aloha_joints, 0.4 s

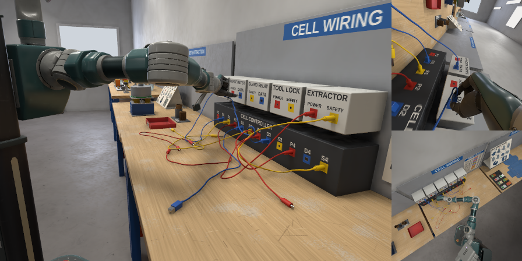R joints 52 97 -63 108 -4 -15 32, 570 -501 209, 72 -59 -37, 68 69 22, 4, tips 13 33 125, 17 58 127, 7 45 62, -10 43 56, -22 42 51. Torso joints 614. Base. Camera -490 -848 339, 87 42 -25, 44 -90 1
[0.909, 1.691, -1.091, 1.878, -0.075, -0.256, 0.552, 0.04, 0.013, 0.033, 0.125, 0.017, 0.058, 0.127, 0.007, 0.045, 0.062, -0.010, 0.043, 0.056, -0.022, 0.042, 0.051, 0.614, 0.000, 0.000, 0.000]

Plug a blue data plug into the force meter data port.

[0.897, 1.671, -1.073, 1.847, -0.052, -0.242, 0.522, 0.00, 0.016, 0.051, 0.119, 0.019, 0.039, 0.119, 0.007, 0.045, 0.062, -0.010, 0.043, 0.056, -0.021, 0.041, 0.051, 0.614, 0.000, 0.000, 0.000]
